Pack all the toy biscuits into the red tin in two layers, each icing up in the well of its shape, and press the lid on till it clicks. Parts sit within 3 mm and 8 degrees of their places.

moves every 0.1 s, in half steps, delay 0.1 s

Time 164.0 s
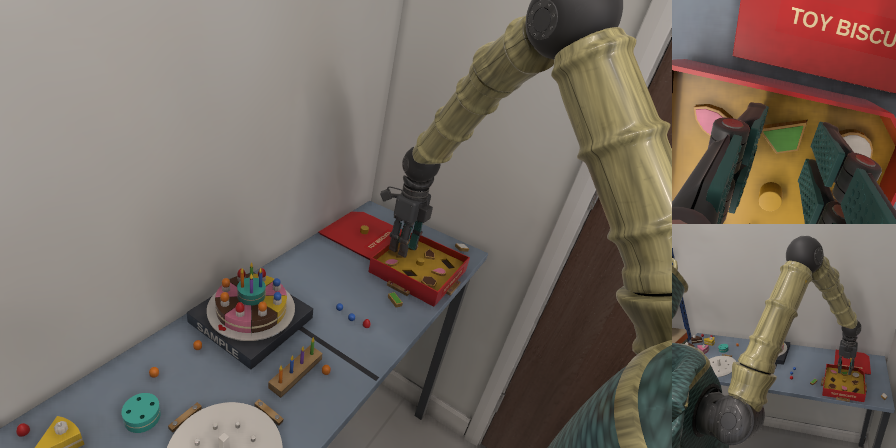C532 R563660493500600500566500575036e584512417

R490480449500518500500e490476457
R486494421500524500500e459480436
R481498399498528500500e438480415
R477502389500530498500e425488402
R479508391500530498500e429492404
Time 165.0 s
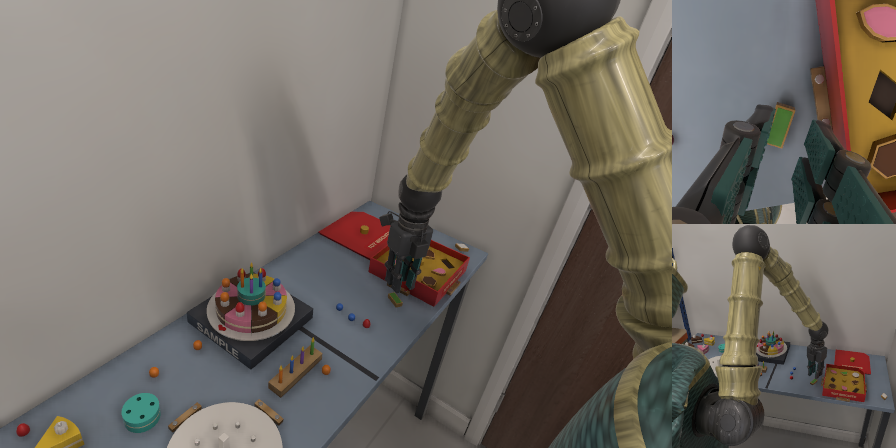C532 R555661454501600500591499542026e560507383

R500518498
R500508500
hold
hold
hold
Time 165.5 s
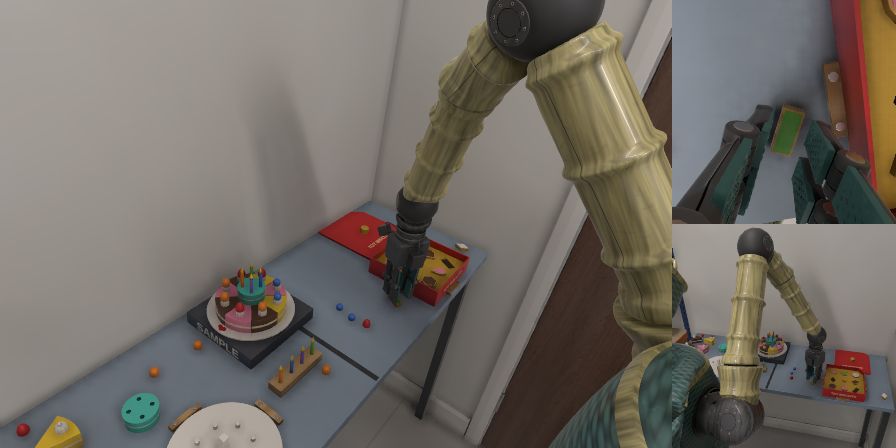C532 R555666453500600500591500541026e559509386

R500508500
R500516500
R500520500
R500518500
R500512500
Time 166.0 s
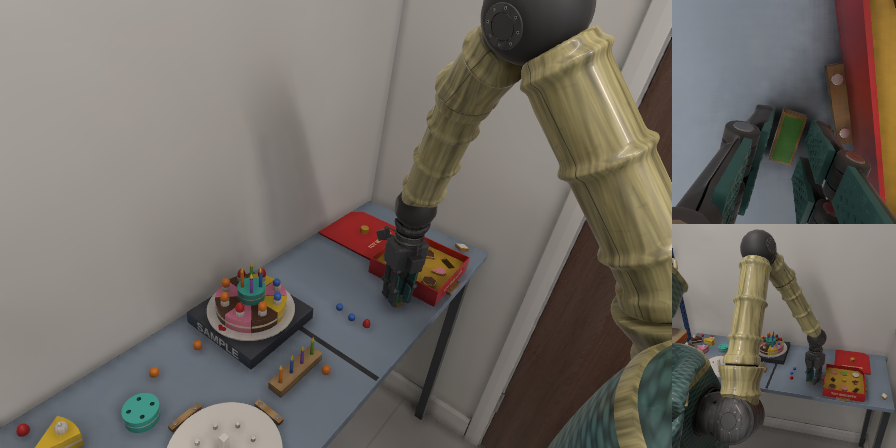C532 R555670454500600500591500541026e559510389

R500508500
hold
hold
R500500498502500500474
hold
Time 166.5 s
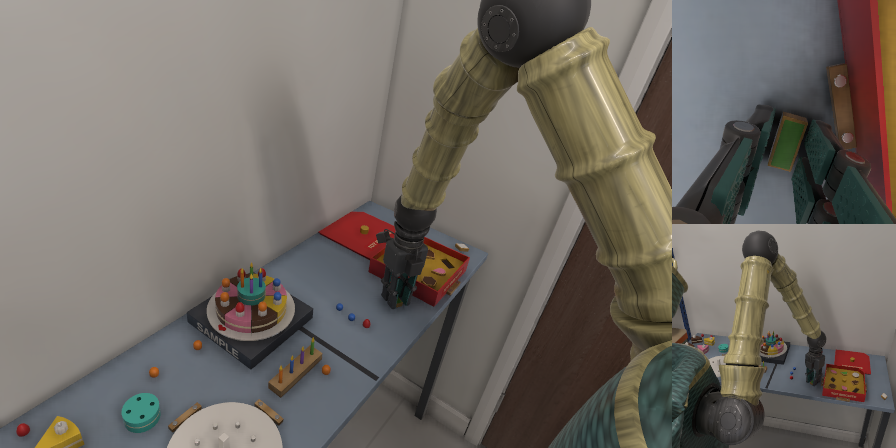C532 R555671454500600500591500541026e559511391

R500498500500500500500
R500498500
hold
hold
R500486500
R500470500
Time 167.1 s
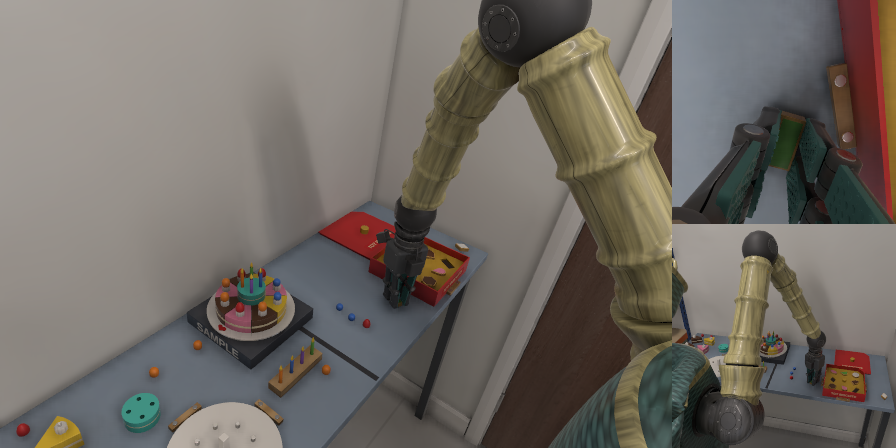C532 R555671454500600500591500541017e559511390

R506448504
R515434513
R531442528500502500500
R546462540
R561484555e536494540
